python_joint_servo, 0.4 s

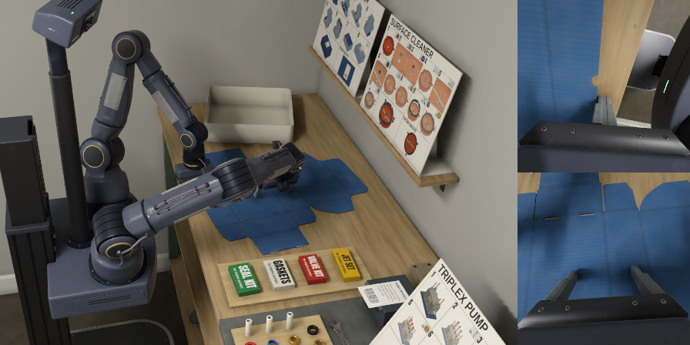R joints -2 63 33 65 -22 58 -66, 570 69 878, -6 51 -86, 99 11 0, 100. L joints -29 23 -4 126 -25 43 -39, 325 99 872, 0 0 -100, -99 -12 0, 0. Torso joints 459. Base. Camera -1 -1622 2102, 25 80 -54, 96 -27 4
right.servo_j([-0.027, 1.101, 0.578, 1.132, -0.377, 1.014, -1.151])
right.gripper.move(0.100)
left.servo_j([-0.502, 0.399, -0.073, 2.198, -0.430, 0.743, -0.673])
left.gripper.move(0.000)
torso.move(0.459)
base.move(0.000, 0.000, 0.000)

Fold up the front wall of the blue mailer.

right.servo_j([-0.029, 1.114, 0.569, 1.134, -0.385, 1.006, -1.150])
left.servo_j([-0.491, 0.383, -0.064, 2.164, -0.415, 0.785, -0.702])
torso.move(0.458)
